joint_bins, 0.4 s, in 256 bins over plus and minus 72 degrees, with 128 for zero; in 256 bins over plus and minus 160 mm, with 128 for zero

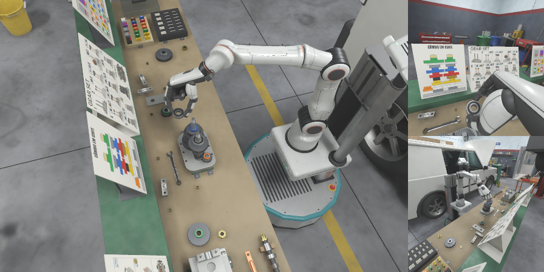R joints 17 -2 91 -1 55 7, 672 -87 1058, 28 39 -88, 82 -57 1, 24, tips 22 35 176, 22 96 178, 9 64 89, -14 60 79, -31 60 72. Torso joints 286. Base. Camera 790 641 2060, -15 -50 -85, -96 28 1

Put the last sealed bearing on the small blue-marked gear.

123 114 138 120 131 136 16 128 128 128 128 128 128 128 128 128 128 128 128 128 128 128 128 128 128 128
